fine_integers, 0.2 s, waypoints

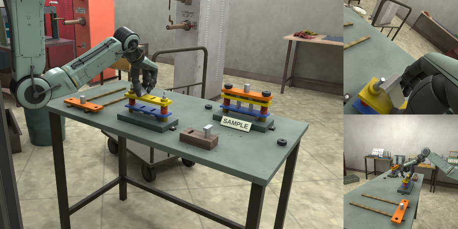R 416 228 127, 3 9 -100, 68 73 8, 31, tips 19 31 147, 30 78 148, 8 83 149, -14 52 68. Base. Camera 219 -998 507, 24 90 -36, 97 -24 4
41597,22752,12737,-11435,-29121,-1487,3064,1897,3081,14714,2983,7809,14843,847,8301,14888,-1424,5170,6761,0,0,0

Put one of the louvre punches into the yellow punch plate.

41554,22720,12417,-11464,-29120,-1481,5790,1897,1481,14914,3083,9609,14943,847,9201,14988,-1324,4870,7561,5,0,-1
